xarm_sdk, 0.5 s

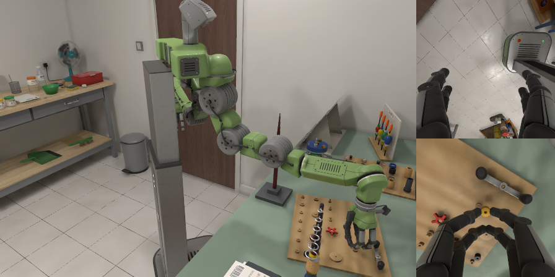R 420 -632 63, 0 0 -100, -12 -99 0, 12, tips 19 -14 146, 18 15 147, -18 6 145, -18 -6 146. L 37 471 124, 0 0 -100, 0 -100 0, 126, tips 18 74 147, 18 -74 147, -18 -74 147, -18 74 147. Base. Camera -265 -1256 820, 25 88 -41, 96 -29 -3
right.set_servo_cartesian([420.0, -632.4, 63.0, 179.9, -0.1, -6.8])
right.set_gripper_position(83)
right.move_thumb(18.6, -13.7, 146.5)
right.move_index(18.4, 14.6, 147.2)
right.move_middle(-18.4, 5.6, 145.4)
right.move_ring(-18.4, -5.7, 145.6)
left.set_servo_cartesian([36.6, 471.3, 124.4, -180.0, 0.1, 0.0])
left.set_gripper_position(850)
left.move_thumb(18.4, 74.0, 146.6)
left.move_index(18.4, -74.1, 146.5)
left.move_middle(-18.4, -74.1, 146.5)
left.move_ring(-18.4, 74.1, 146.5)
base.move(0.0, 0.0, 0.0)

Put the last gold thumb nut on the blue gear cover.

right.set_servo_cartesian([384.6, -598.0, 83.8, 180.0, 0.0, 50.9])
right.set_gripper_position(1)
right.move_thumb(18.6, -3.4, 142.5)
right.move_index(18.4, -1.0, 141.3)
right.move_middle(-18.4, -5.1, 140.6)
right.move_ring(-18.4, 5.0, 140.7)
left.set_servo_cartesian([36.6, 471.3, 124.2, -180.1, 0.1, 0.0])
base.move(0.0, 0.1, 0.0)
